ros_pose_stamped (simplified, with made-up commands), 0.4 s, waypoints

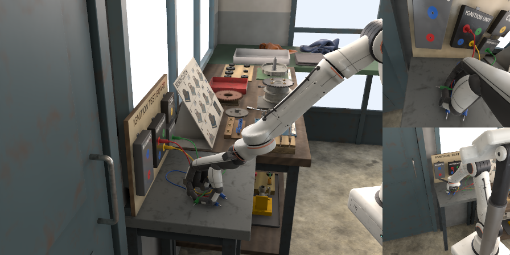R 685 -127 -3, 28 17 -94, 61 -79 4, 0, tips 26 49 154, 26 77 156, 9 62 95, -14 57 85, -30 57 77. Base. Camera 867 906 724, -14 -90 -41, -99 16 -1
pose: {position: {x: 0.6850, y: -0.1267, z: -0.0026}, orientation: {x: -0.933, y: -0.318, z: -0.163, w: 0.037}}
gripper: {position: 0.0000}
thumb: {thumb_x: 0.0256, thumb_y: 0.0493, thumb_z: 0.1540}
index: {index_x: 0.0262, index_y: 0.0774, index_z: 0.1564}
middle: {middle_x: 0.0091, middle_y: 0.0617, middle_z: 0.0950}
ring: {ring_x: -0.0136, ring_y: 0.0574, ring_z: 0.0849}
little: {little_x: -0.0299, little_y: 0.0571, little_z: 0.0766}
base: {forward: 0.0000, left: 0.0000, turn_left: 0.000}

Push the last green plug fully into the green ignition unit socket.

pose: {position: {x: 0.6839, y: -0.1276, z: 0.0126}, orientation: {x: -0.933, y: -0.318, z: -0.163, w: 0.036}}
gripper: {position: 0.0002}
thumb: {thumb_x: 0.0246, thumb_y: 0.0557, thumb_z: 0.1518}
index: {index_x: 0.0272, index_y: 0.0718, index_z: 0.1536}
middle: {middle_x: 0.0092, middle_y: 0.0627, middle_z: 0.0901}
ring: {ring_x: -0.0143, ring_y: 0.0592, ring_z: 0.0801}
little: {little_x: -0.0302, little_y: 0.0586, little_z: 0.0727}
base: {forward: 0.0001, left: 0.0000, turn_left: 0.000}
